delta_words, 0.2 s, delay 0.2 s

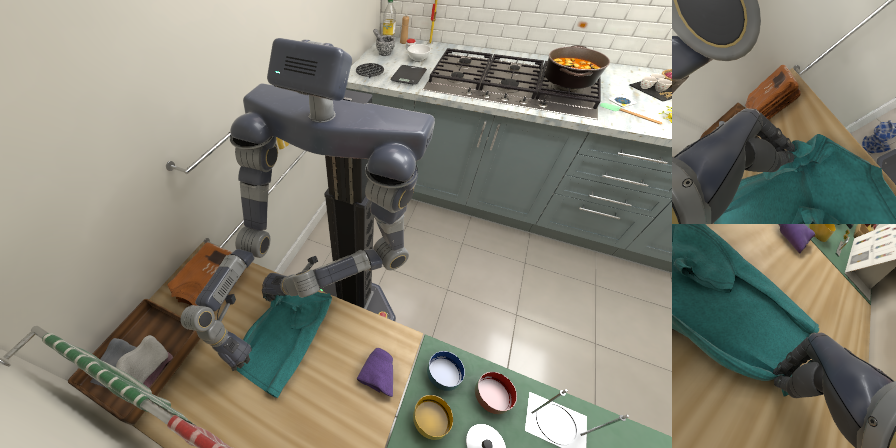R -369 1078 409, -21 97 11, 86 23 -45, 0, tips 14 39 125, 23 50 125, 5 50 126, -12 47 122, -28 49 109. L -271 1049 619, -18 98 9, 88 20 -43, 0, tips 15 -39 126, 23 -51 126, 5 -50 126, -12 -47 122, -28 -49 109. Base. Camera 1899, -4 75 66, 100 6 0

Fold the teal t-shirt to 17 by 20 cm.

R right 8 up 3 near 4 tipaway 2 tipleft 4t504532485i496483492m500491495r500500500l500500500 L right 23 up 8 near 12 tipaway 2 tipleft 3t504467485i496518492m500508495r500500500l500499500 B500500500
